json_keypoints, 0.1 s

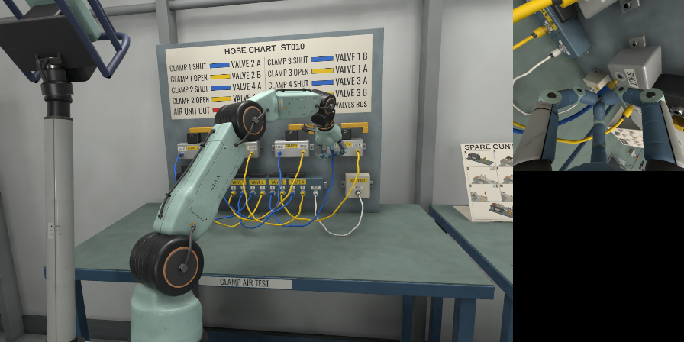R 624 -378 255, 62 -19 -76, 32 -83 46, 7, tips 0 -10 133, 12 7 130, -8 6 133. Base. Camera -699 -310 463, 97 16 -19, 15 -99 -4
{"arm": {"points": [549.1, -355.5, 346.4, 619.2, -366.6, 248.6, 627.9, -389.0, 261.2], "thumb": [0.0, -10.2, 132.6], "index": [12.4, 7.2, 130.0], "middle": [-8.2, 5.9, 133.0]}, "base": [0.0, 0.0, 0.000]}

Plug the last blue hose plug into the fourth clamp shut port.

{"arm": {"points": [554.4, -354.7, 346.9, 625.7, -368.7, 250.9, 632.1, -385.2, 260.1], "thumb": [0.0, -6.5, 130.1], "index": [12.4, 7.0, 130.0], "middle": [-3.3, 1.8, 129.5]}}
